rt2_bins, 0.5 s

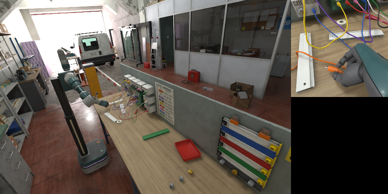R 361 -108 913, 33 49 -81, 79 -61 -4, 3, tips 17 34 124, 16 59 126, 7 45 65, -10 42 58, -22 41 52. Base. Camera 80 -1814 1763, 40 80 -44, 86 -49 -11

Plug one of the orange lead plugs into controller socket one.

0 131 127 118 129 128 118 255 128 128 128 128 128 128 128 128 128 128 128 128 128 128 128 128 128 128
